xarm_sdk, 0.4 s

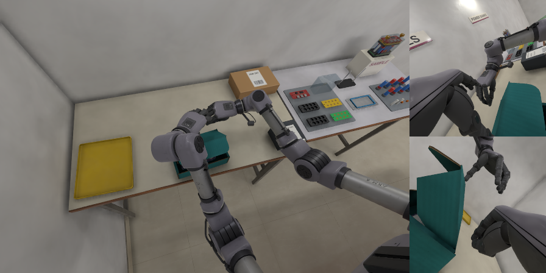R 694 -2 922, 30 50 -81, 16 81 56, 0, tips 15 42 123, 21 52 126, 5 51 125, -11 51 122, -29 52 109. L 621 88 1033, 19 -30 -93, -49 79 -36, 96, tips 15 14 122, 26 -105 124, 5 -107 125, -16 -106 122, -39 -99 105. Base. Camera 324 285 1634, 39 -29 -88, -51 -86 5
right.set_servo_cartesian([694.4, -1.7, 921.6, 145.5, 9.5, 162.4])
right.set_gripper_position(0)
right.move_thumb(14.5, 42.0, 123.3)
right.move_index(20.8, 52.1, 125.7)
right.move_middle(5.0, 51.4, 124.7)
right.move_ring(-11.1, 51.0, 121.9)
right.move_little(-29.1, 52.1, 109.3)
left.set_servo_cartesian([620.6, 88.1, 1032.7, -159.1, 0.0, -148.0])
left.set_gripper_position(850)
left.move_thumb(15.0, 13.6, 121.9)
left.move_index(25.9, -105.3, 124.5)
left.move_middle(5.0, -106.6, 125.4)
left.move_ring(-16.1, -106.4, 121.6)
left.move_little(-39.0, -98.7, 104.9)
base.move(0.0, 0.0, 0.0)

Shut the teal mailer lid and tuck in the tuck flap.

right.set_servo_cartesian([703.5, 63.3, 890.8, 145.6, 9.8, 162.2])
right.move_thumb(15.2, 45.0, 122.4)
right.move_index(20.8, 49.4, 124.8)
right.move_middle(5.0, 51.3, 124.1)
right.move_ring(-11.6, 51.2, 121.9)
right.move_little(-29.3, 52.8, 109.3)
left.set_servo_cartesian([600.3, 90.1, 1004.5, -165.6, 0.0, -147.9])
left.move_thumb(15.7, 10.6, 122.8)
left.move_index(25.4, -105.4, 124.7)
left.move_middle(5.0, -106.4, 125.4)
left.move_ring(-16.5, -106.2, 121.6)
left.move_little(-39.7, -102.8, 102.3)
base.move(-0.1, 0.3, 0.0)
